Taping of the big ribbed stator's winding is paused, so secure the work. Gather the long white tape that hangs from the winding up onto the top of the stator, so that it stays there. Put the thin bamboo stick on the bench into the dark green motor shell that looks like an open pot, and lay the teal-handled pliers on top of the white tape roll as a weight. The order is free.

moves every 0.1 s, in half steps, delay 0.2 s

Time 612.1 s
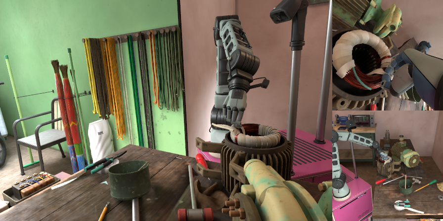C514 R551557408490599503460499408000t515532590i516544591m506537559r492534552l482533547e576471527

Rr500500501
Rm500500501
hold
hold
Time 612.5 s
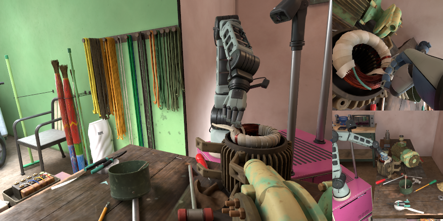C514 R551557408490599503460499408000t515532590i516544591m506537560r492534554l482533549e576471527

Rt500503499i500498499
Rt500505497i501495497m500500498r500500498l500500498
Rt500507497i501494497m500500497
Rr500500498l500500498
Rm500500497r500500498l500500498
Rr500500498
Rm500500497r500500498l500500498
Rr500500498
Rm500500498r500500498l500501498
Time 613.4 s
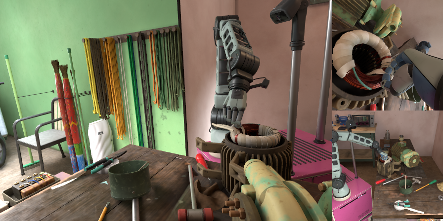C514 R551557408490599503460499408000t515533590i516544591m506537557r492534552l482533546e576471527

R500494500m500500498r500501498
R500488500m500501498
R501482502i501494497r500501499l500501499
R501476502r500501499
R500474500
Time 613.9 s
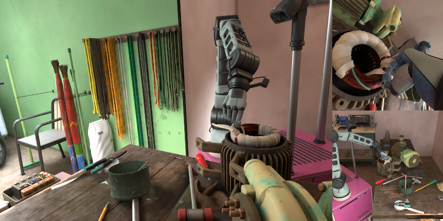C514 R551557408490599503460499408000t515533590i516544591m506537554r492534549l482534544e576471527

R499474498
R500480500r499501499
hold
hold
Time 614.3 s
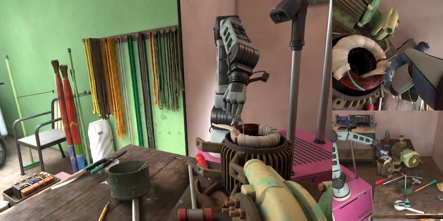C514 R551551408490599503460499408000t515533590i516544591m506538553r492536548l482535543e577471529

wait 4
Rr500499502
hold
hold
Rr499500502
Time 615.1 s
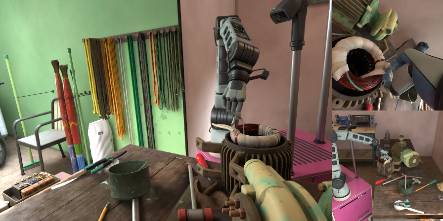C514 R551550408490599503460499408000t515533590i516544591m506538553r491536548l481535543e577471529

Rr499500502
Rr499500502
Rr499500503
hold
Rr500500503
hold
Rr500500503
hold
Rr500500503
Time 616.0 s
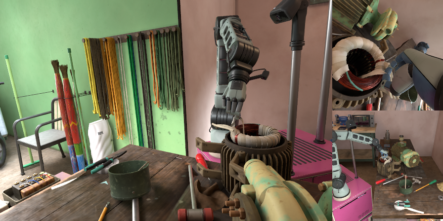C514 R551550408490599503460499408000t515533590i516544591m506538553r490535554l481535543e577471529

Rr500500503
hold
Rr500500503
hold
Rr501498500
Rr501500502
Rr500501503
Rr499501503
Rr499501503
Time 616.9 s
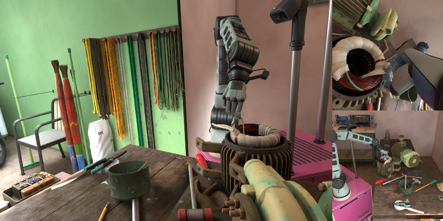C514 R551550408490599503460499408000t515533590i516544591m506538553r491534560l481535543e577471529

Rr500501503
Rr500501503
Rr500501503
Rr500501503
Rr500501503
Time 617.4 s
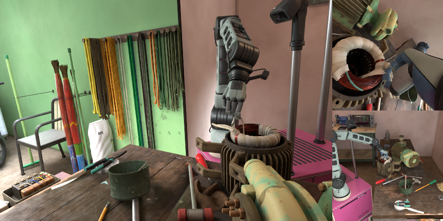C514 R551550408490599503460499408000t515533590i516544591m506538553r490536565l482535543e577471529

Rr500501503
Rr500502503
Rr500502503
Rr500502503
Rr500502503
Rr500502503
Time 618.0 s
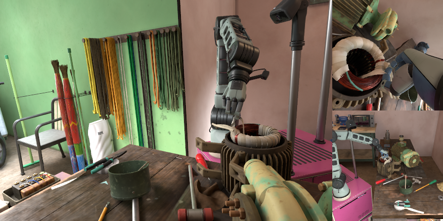C514 R551550408490599503460499408000t515533590i516544591m506538553r490538570l482535543e577471529

Rr500502503
Rr500502503
Rr500502503
Rr500502503
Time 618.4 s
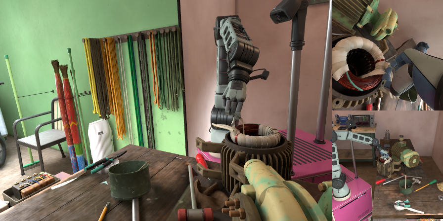C514 R551550408490599503460499408000t515533590i516544591m506538553r490541574l482535543e577471529

Rr500503503
Rr500503503
Rr500503503
Rr500503503
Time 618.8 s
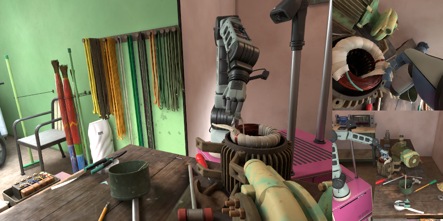C514 R551550408490599503460499408000t515533590i516544591m506538553r490543578l482535543e577471529

Rr500503502
Rr500503502
Rr500503502
Rr500503502
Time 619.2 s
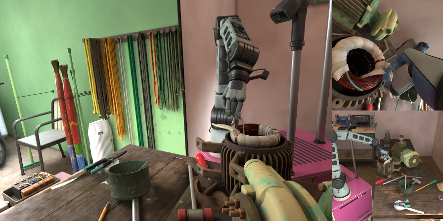C514 R551550408490599503460499408000t515533590i516544591m506538553r490547581l482535543e577471529

Rr500503502
Rr500503502
Rr500503502
hold
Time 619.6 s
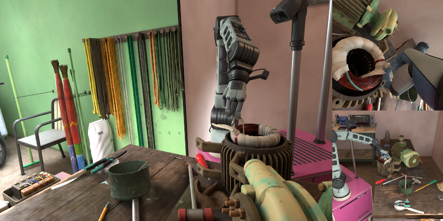C514 R551550408490599503460499408000t515533590i516544591m506538553r490551584l482535543e577471529

Rr500502502
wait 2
Rr500501501
hold
Rr500501501
Rr500501501
Rr500501501
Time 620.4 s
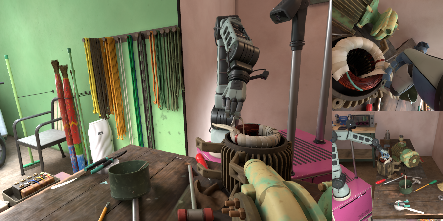C514 R551550408490599503460499408000t515533590i516544591m506538553r490556588l482535543e577471529

Rr500501501
Rr500501501
hold
Rr500500501
Rr500500501
hold
Rr500501501
hold
Rr500501501
Rr500501501
hold
Rr500501501
hold
Rr500501501
hold
Rr500501501
hold
Rr500501501
hold
Rr500501501
hold
Rr500501501
hold
Rr499501501
R501498502499496498500
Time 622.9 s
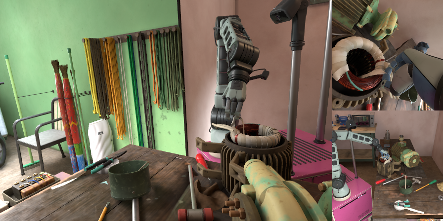C514 R551550408490599503460499408000t515533590i516544591m506538553r490561595l482535543e577471529

R501498502495490496500r500501501
R503498501493484493500
R504498499490480492500r500501501
R502498499490478492500
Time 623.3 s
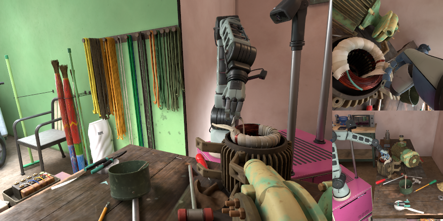C514 R551550408492600501465498406000t515533590i516544591m506538553r490562596l482535543e577471530

R503498501490478492500r500501501
R503496501490480492500r500501501
R503496501490480492500r500501501
R502498499491478490500r500501501
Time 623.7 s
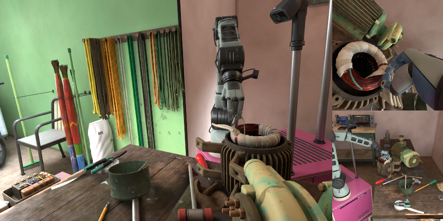C514 R551550408499600493480493402000t515533590i516544591m506538553r490564597l482535543e577471532

R503500501491478490500r500501501
R503500501491480490500r500501501
R503498501492480488500r500502501
R502498499494480487500
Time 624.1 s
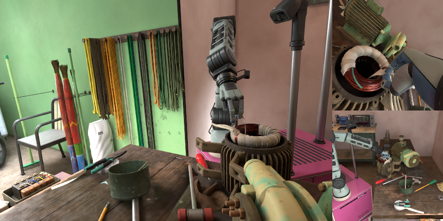C514 R552550407508599486495487401000t515533590i516544591m506538553r490565598l482535543e575471533

R502498499495480486500r500502501
R504498499496482483500
R504498499499484481500
R502500499501486480500r500501501
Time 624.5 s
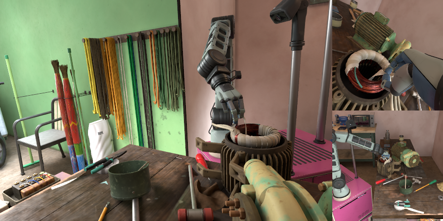C514 R553550407520597484508483402000t515533590i516544591m506538553r490567600l482535543e573471530

R502500499503488479500
R502500499504490478500r500502501
R503500501506490477500
R503500501508492476500r500502501
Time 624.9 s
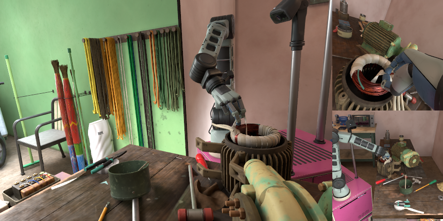C514 R553550407536593488515482403000t514533590i516544591m506538553r490569601l482535543e571471525

R503500501509496477500
R503502501509500477500r500502501
R501502502510502476500
R501502502512504478500
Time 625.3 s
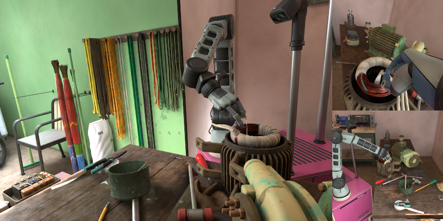C514 R554550407551586495516485403000t514533590i516544591m506538553r490571602l482535543e568472518

R503500501511504481500
R503500501510504483500
R501500502507504486500
R501500502504502492500
